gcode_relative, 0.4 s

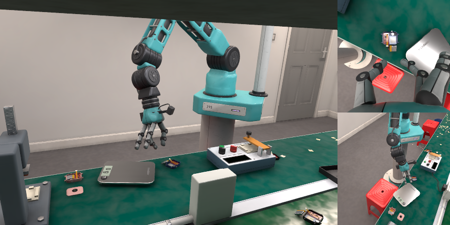R 502 -98 64, 17 32 -93, 97 -23 10, 27, tips 0 -21 121, 19 86 108, 0 20 123, -19 86 108. Camera 1208 227 416, -88 -36 -30, -39 92 3

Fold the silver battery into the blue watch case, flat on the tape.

G91 G1 X1.1 Y3.5 Z-11.1 A-0.3 B0.8 C1.1 S26.8
